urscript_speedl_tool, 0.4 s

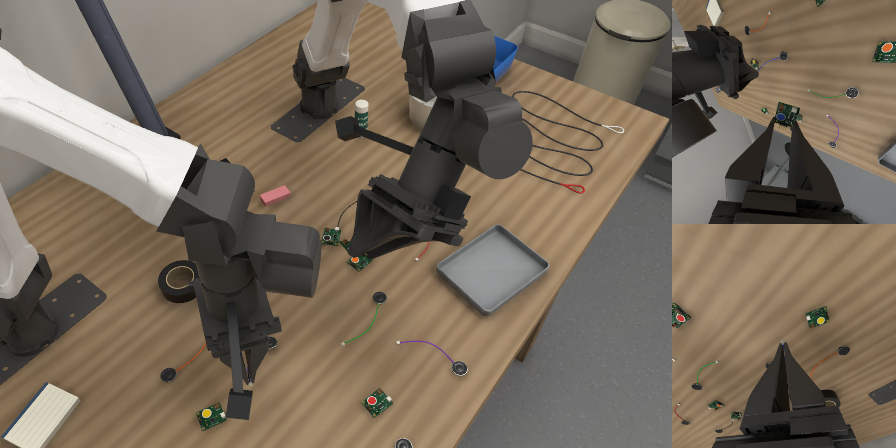R -103 641 330, -3 100 1, -95 -3 -31, 3. L 29 546 440, -39 77 -50, 72 60 36, 24. Camera 692, 0 75 66, 100 0 0

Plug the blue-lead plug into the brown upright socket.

speedl(in_tool([-0.007, -0.005, -0.185, 0.20, 0.02, 0.25]), a=5) # right
rq_move(255) # right
speedl(in_tool([0.035, -0.030, 0.020, 0.00, 0.17, -0.14]), a=5) # left
rq_move(209) # left
